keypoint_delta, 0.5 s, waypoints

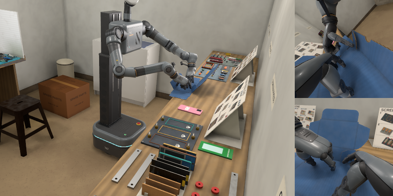R 330 726 1771, 24 85 47, 88 1 -47, 65, tips 18 -12 122, 28 96 126, 6 44 75, -13 40 67. L 386 733 1843, 20 98 -8, 31 2 95, 43, tips 18 -6 124, 27 -88 124, 6 -44 73, -13 -41 65. Base. Camera 1574, 3 43 90, 100 -7 0

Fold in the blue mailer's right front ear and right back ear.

R484499456507500497494500502t499504501i499494502m500500500r500500500 L504514501503499508501501499t499501500i500499500m500500499r500500500 B500500500
